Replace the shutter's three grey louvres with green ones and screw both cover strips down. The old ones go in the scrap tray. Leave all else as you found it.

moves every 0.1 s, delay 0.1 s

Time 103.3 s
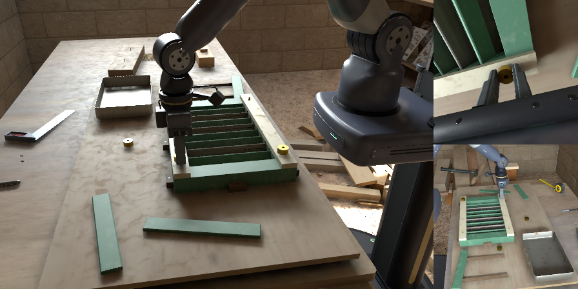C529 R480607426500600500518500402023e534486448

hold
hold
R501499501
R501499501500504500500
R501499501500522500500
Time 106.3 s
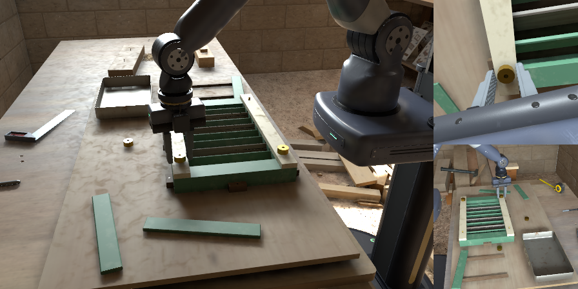C529 R480607426500600500597500525033e534486448

hold
R501499501500500500467
R501499501
hold
hold
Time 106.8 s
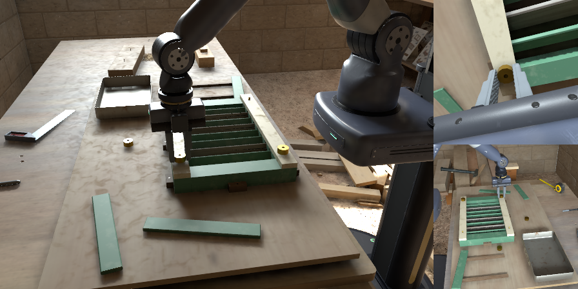C529 R480607426500600500597500523023e534486448

R501499501500496500500
R501499501500477500500
R501499501499457500500
R501499501499447500500
R501499501500446500500
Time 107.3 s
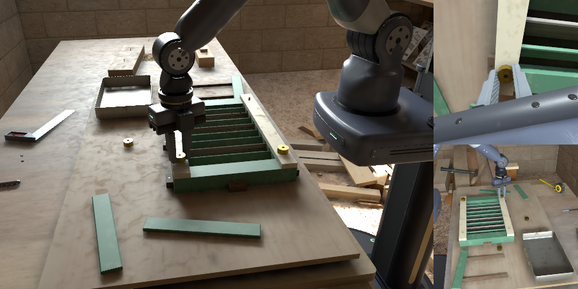C529 R480607426500600500572500569023e534486448

R501499501500444500500
R501499501500445499500
R501499501500445499500
R501499501500445500500
R501499501500446500500
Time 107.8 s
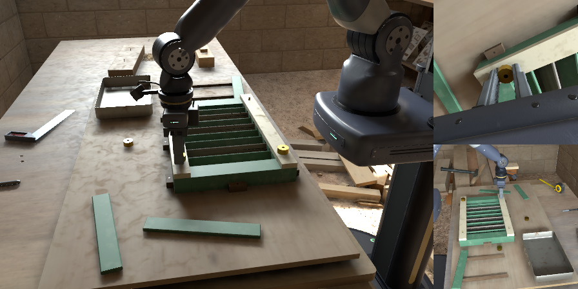C529 R480607426499600500478500597023e534486448

R501499501500445499500
R501499502500445499500
R501499502500446500500
R501499502500446500500
R501499502500445499500
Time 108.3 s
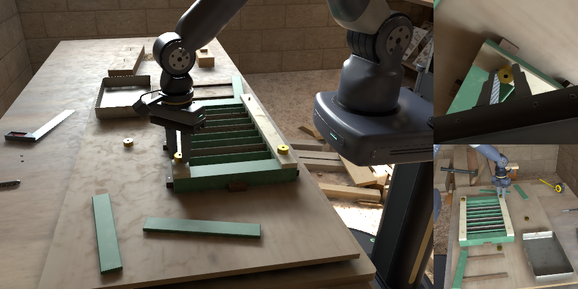C529 R480606426499600500405499531023e534486448

R501499502500446499500
R501499502500446499500
R501499502500446499500
R501499502500444499500
R501499502500445499500
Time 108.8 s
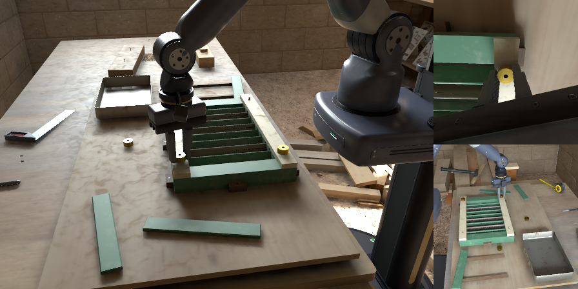C529 R480606426500600500424500435023e534486448

R500499502500450499500
R500498501500468500500
R500496501
hold
hold
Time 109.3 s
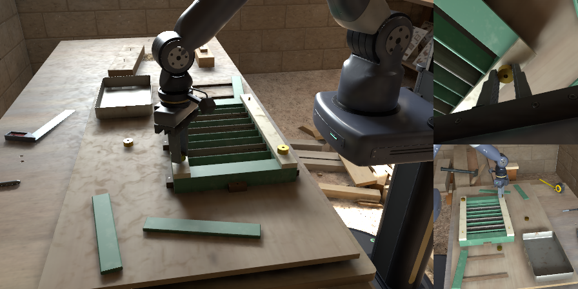C529 R480606426500600500463500407023e534486448

hold
R500488501500508500500
R496480502500518500500
R483482503500532501500
R469490504500545500500
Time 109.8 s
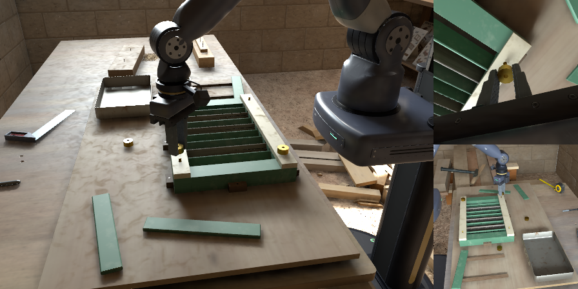C529 R477600427500600500440500420023e535484449

R460496505500551500500
R457500506500551500500
R456502506500552501500
R459504505500552501500
R468513504500552501500
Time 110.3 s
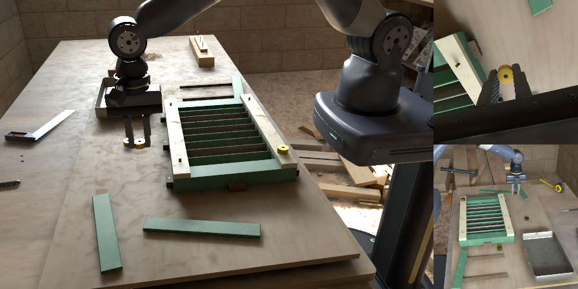C529 R454600429500600500400500503023e523497450

R478523503500553501500
R490533502500551500500
R497539501500549500500
R501534501500533501500
R502523501500517501517
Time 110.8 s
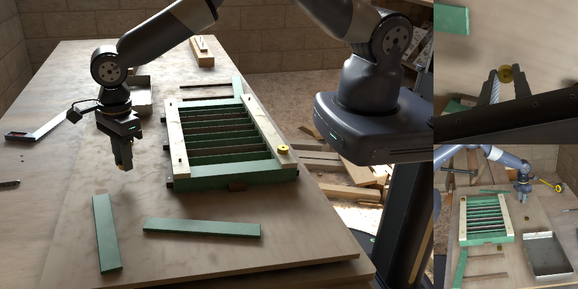C529 R448617430500600500438500578023e515511449

R501510500
R500503500500501500500
hold
hold
hold
R501485501500504500500
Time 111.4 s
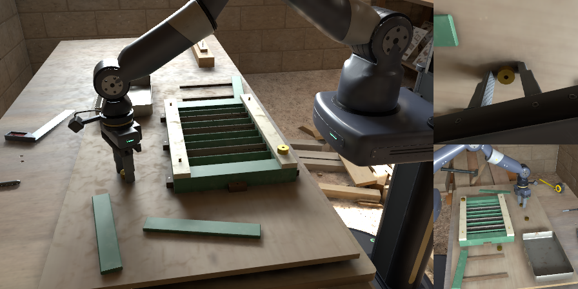C529 R448620430500600500442500581040e514513449

R502470501500510500500
R504457501500521500503
R510453501500532500500
R527462502500539500500
R543478504500540500500
